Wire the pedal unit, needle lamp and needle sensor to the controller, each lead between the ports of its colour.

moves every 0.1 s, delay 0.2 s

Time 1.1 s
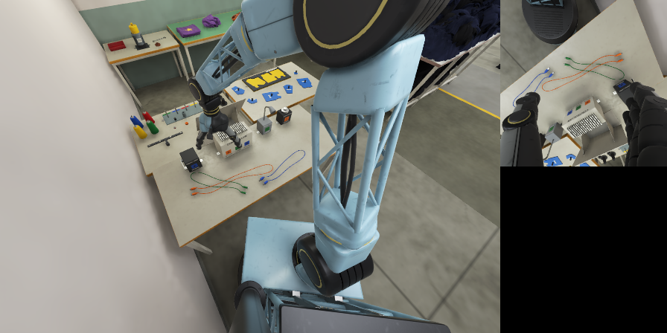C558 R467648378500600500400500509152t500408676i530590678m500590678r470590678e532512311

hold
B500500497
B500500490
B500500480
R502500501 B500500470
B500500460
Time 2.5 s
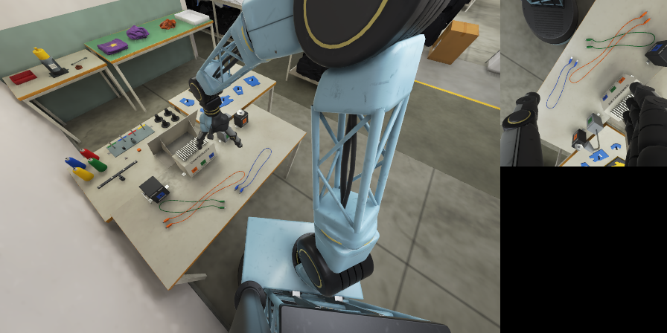C558 R467649378500600500400500509152t500408676i530590678m500590678r470590678e530512310

B500500424
B500500426
R500500499 B500500430
B500500435
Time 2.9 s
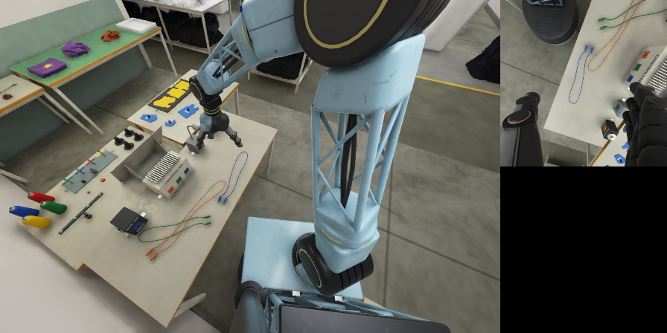C558 R467648378500600500400500509152t500408676i530590678m500590678r470590678e532512311

B500500441
B500500448
B500500457
R499500499 B500500467
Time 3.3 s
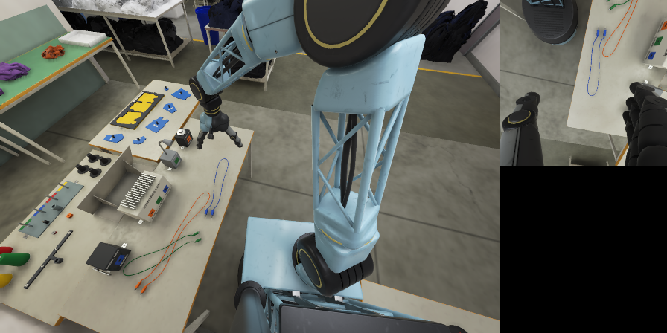C558 R467648378500600500400500509152t500408676i530590678m500590678r470590678e532512311

B500500476
B500500486
R499500499 B501500495
B506500500
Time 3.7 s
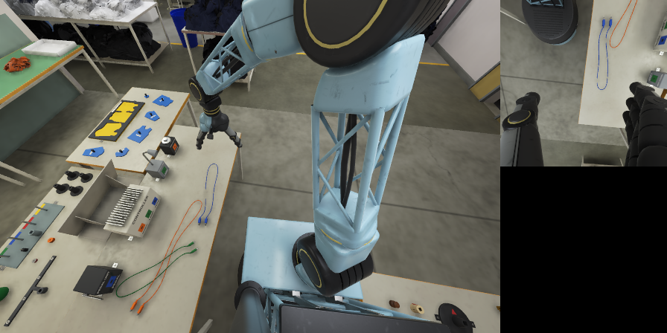C558 R467649378500600500400500509152t500408676i530590678m500590678r470590678e532512311

B514500501
B522500500
B530500500
B538500500
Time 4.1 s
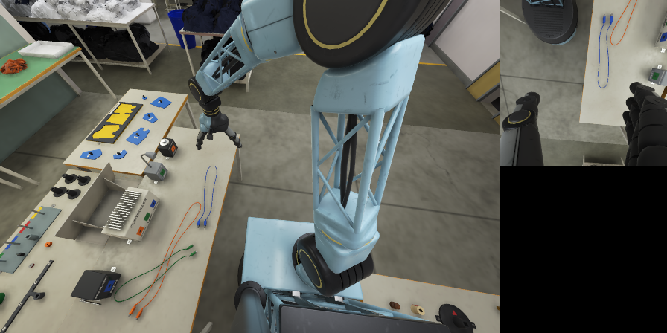C558 R467649378500600500400500509152t500408676i530590678m500590678r470590678e532512311

B546500500
B552500500
B557500500
B562500500
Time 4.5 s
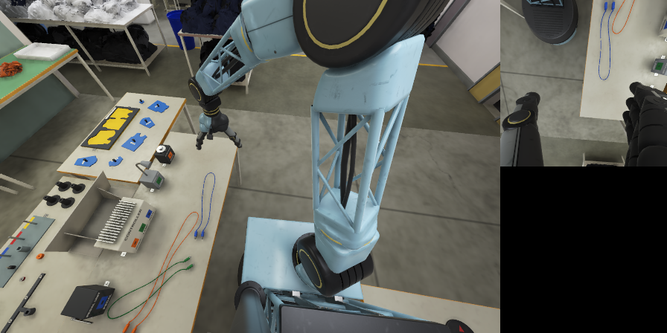C558 R467648378500600500400500509152t500408676i530590678m500590678r470590678e532512308

B566500500
B570500500
B572500500
B573500500
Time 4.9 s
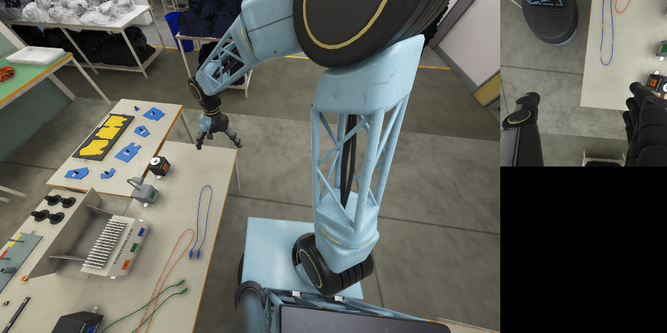C558 R467649378500600500400500509152t500408676i530590678m500590678r470590678e532512307

B573500500
B572500500
B570500499
B568500499
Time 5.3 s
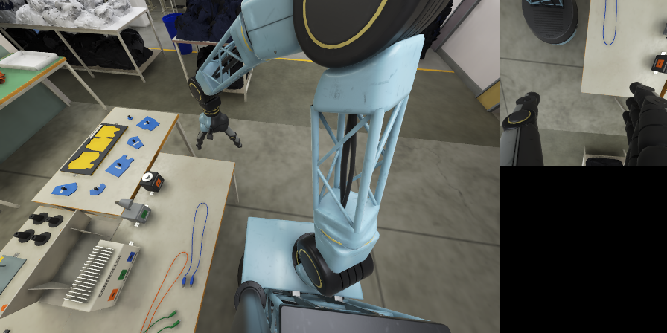C558 R467649378500600500400500509152t500408676i530590678m500590678r470590678e532512311

B564500500
B559500500
R500499499 B554500500
B548500500
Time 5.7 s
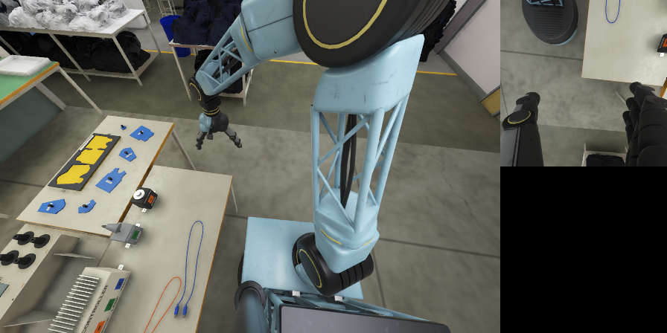C558 R467649378500600500400500509152t500408676i530590678m500590678r470590678e532512310

B541500500
B533500499
B526500500
B517500500
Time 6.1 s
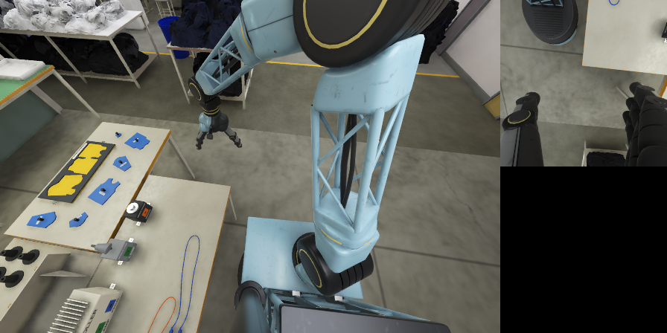C558 R467649378500600500400500509152t500408676i530590678m500590678r470590678e532512310

B509500500
B502500502
B500500507
B500500515
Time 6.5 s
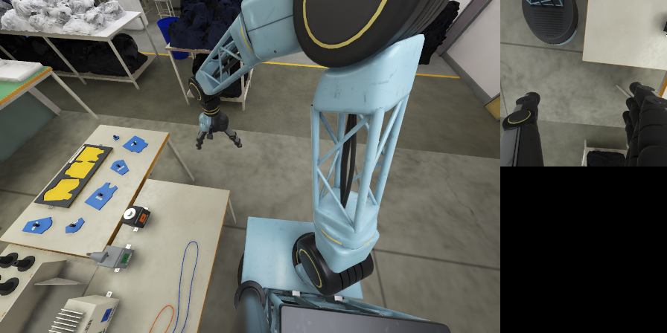C558 R467648378500600500400500509152t500408676i530590678m500590678r470590678e532512311

B500500522
B500500530
B500500537
R499500499 B500500543
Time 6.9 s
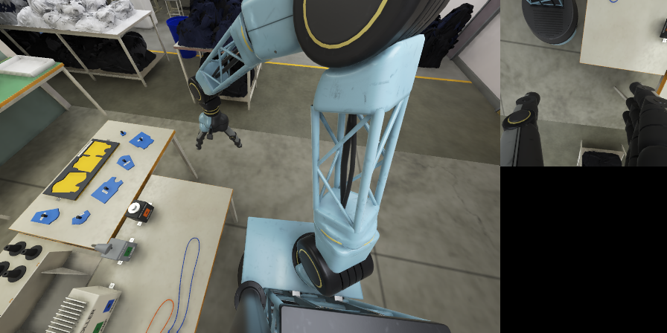C558 R467649378500600500400500509152t500408676i530590678m500590678r470590678e533512311

B500500549
B500500555
R500499499 B500500561
B500500565
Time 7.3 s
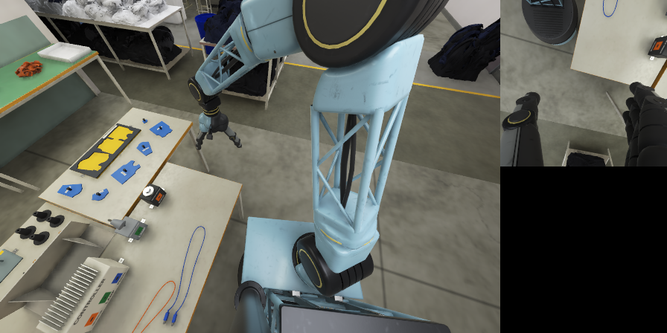C558 R466649378500600500400500509152t500408676i530590678m500590678r470590678e533512311

R500500499 B500500570
B500500573
B500500576
B500500578
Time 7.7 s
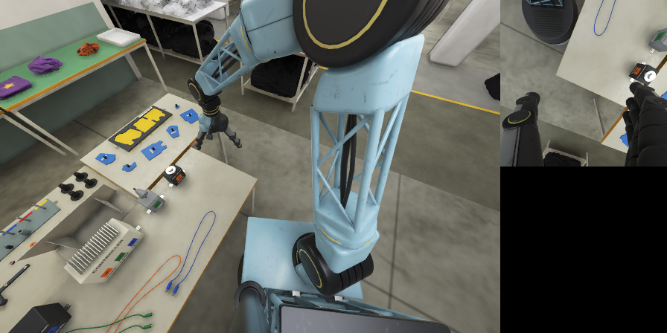C558 R466649378500600500400500509152t500408676i530590678m500590678r470590678e534512311

R500499500 B500500581
B500500582
B500500582
R500500499 B500500581
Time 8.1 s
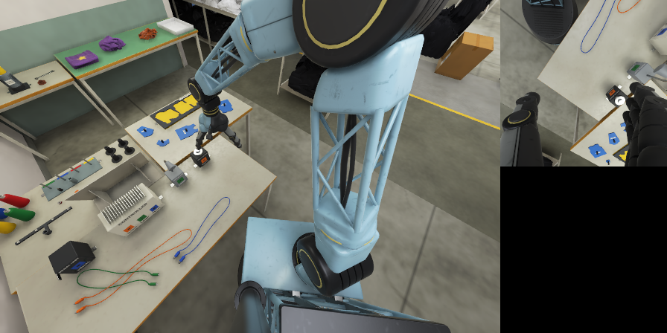C558 R466648378500600500400500509152t500408676i530590678m500590678r470590678e534512311

B500500580
B500500578
B500500576
B500500573
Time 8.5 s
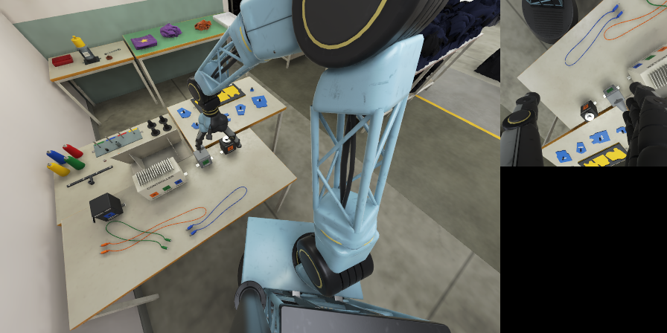C558 R466648378500600500400500509152t500408676i530590678m500590678r470590678e534512311

R501500500 B500500569
B500500564
B500500560
B500500555
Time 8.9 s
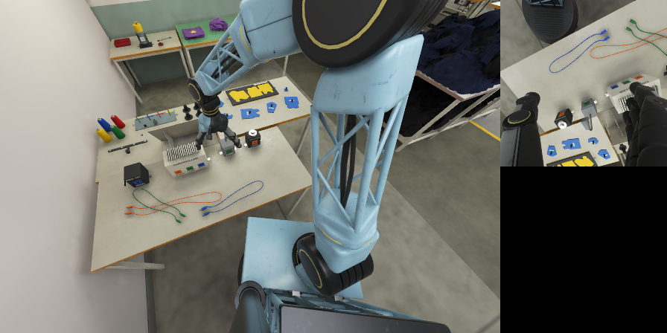C558 R466649378500600500400500509152t500408676i530590678m500590678r470590678e532512311

B500500549
R501500501 B500500542
B500500535
B500500528
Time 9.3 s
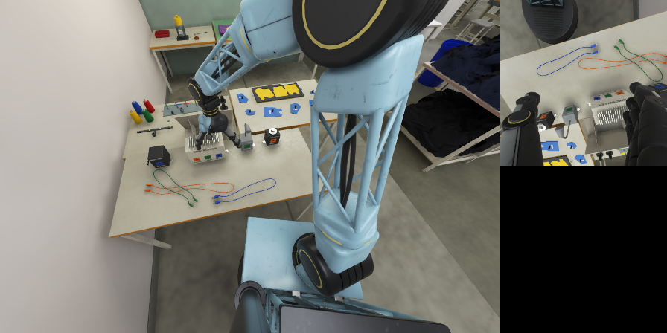C558 R466649378500600500400500509152t500408676i530590678m500590678r470590678e532512311

R501499500 B500500521
B500500514
R502500501 B500500507
hold
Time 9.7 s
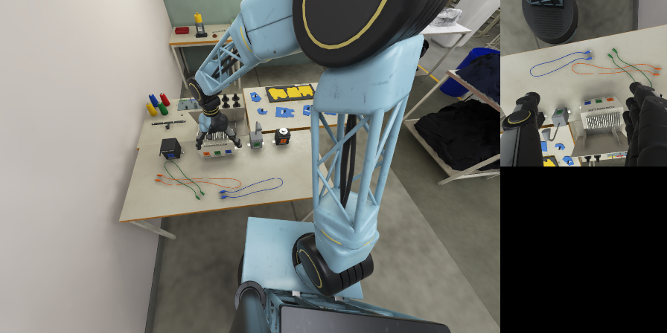C558 R467648378500600500400500509152t500408676i530590678m500590678r470590678e532512311

hold
hold
Rt500503500i500497500m500497500r500497500
Rt500499498i500493501m500493501r500493501
Rt500513504i500473507m500473507r500473507
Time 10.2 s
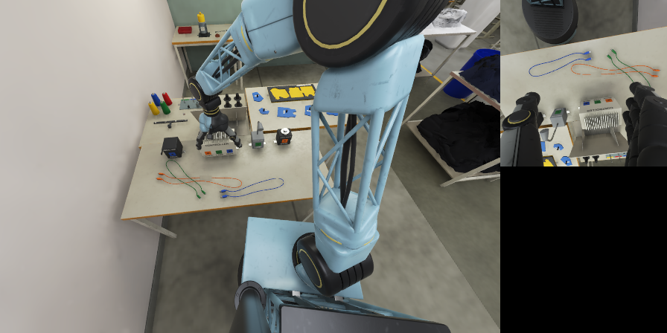C558 R467649378500600500400500509152t500408676i530589678m500589678r470589678e532512311

Rt500516505i500473506m500473506r500473506
Rt500517505i500473505m500473505r500473505
Rt500513503i500472502m500472502r500472502
Rt500511501i500473500m500473500r500473500
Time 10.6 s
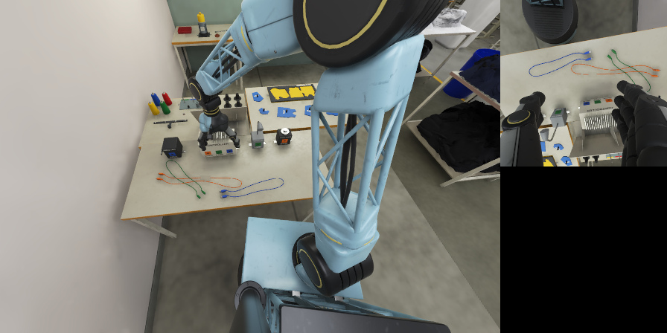C558 R467649378500600500400500509117t500422680i530562685m500562685r470562685e532512311

Rt500510500i500473498m500473498r500473498
Rt500511499i500473496m500473496r500473496
Rt500514498i500474494m500474494r500474494
Rt500517497i500475492m500475492r500475492
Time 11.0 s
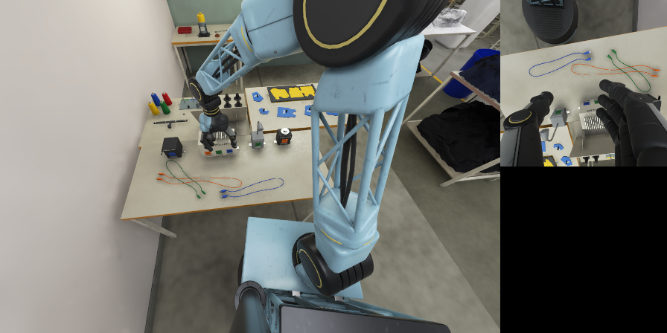C558 R467649378500600500400500509073t500434681i530530684m500530684r470530684e532512311

Rt500518496i500475490m500480492r500475490
R498501500t500514496i500479490m500486492r500477489
R485507500501497499500t500509497i500485490m500490493r500482489
R470514501502492498500i500490492m500493494r500488491
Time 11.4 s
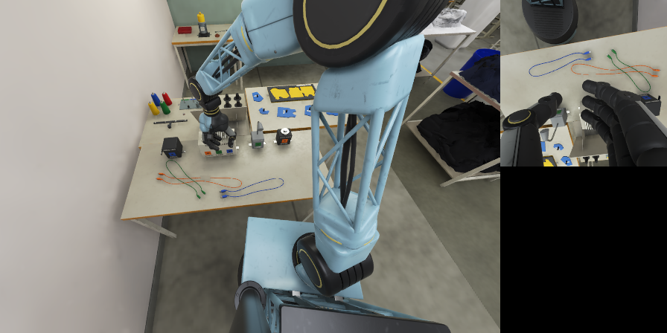C558 R466649378500600500400500509027t500453677i530499673m500503674r470499673e532512311

R458522501503488497500i500494493m500494494r500493492
R453527501504486497500i500495493m500496495r500495492
R452530500505483497500i500496493r500496493
R452531500506481497500i500496492r500496492
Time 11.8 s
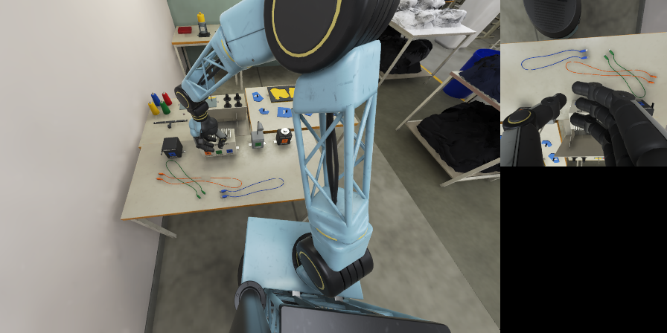C558 R451657379504600504400504494015t500457676i530489663m500495667r470486662e521519318

R452532500507479497500i500496493r500496492
R452532500508478497500i500497492r500497492
R453532500509477498500i500497492r500497492
R453532500509476499500r500498492
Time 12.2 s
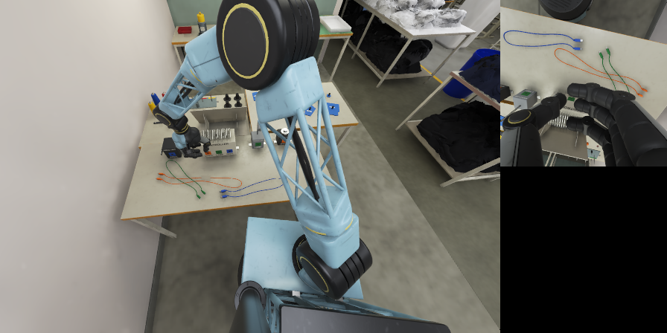C558 R431670379507599514407511466014t500457676i530484654m500494665r470481652e504530324

R453532500509475500500r500498492
R453532500510475501500r500498492
R454533500510476501500i500500499
R456533500509476502500
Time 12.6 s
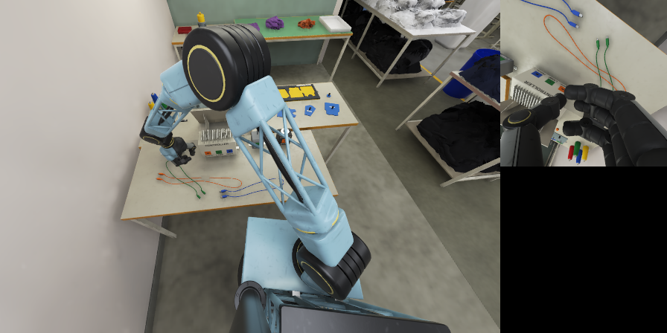C558 R411684380501596527424518437014t500457676i530482648m500494665r470479642e489541325

R456533501509476503500
R457533502509477504500
R455533501508478504500
R456534501507479504500
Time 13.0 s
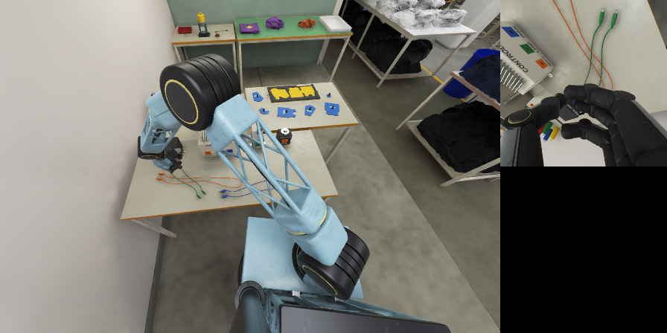C558 R394697380490593536446525420014t500457676i530482647m500494665r470478639e479550325

R456534502506481504500
R457534502505483505500
R456534501504486505500
R456535502504490504500
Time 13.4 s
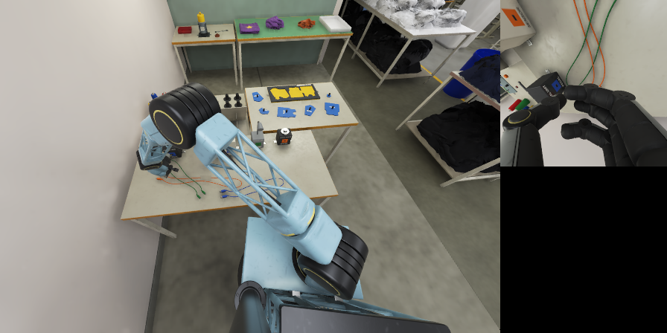C558 R372713381473588539471531409014t500457676i530482647m500494665r470478639e465568325

R456535503
R459535503501498501500
R466532503
R475527503
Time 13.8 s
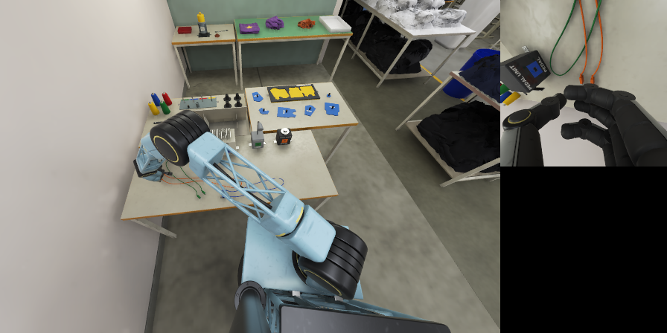C558 R356726382468586538479533408014t500457676i530482647m500494665r470478639e458583326

R486515501
hold
hold
hold
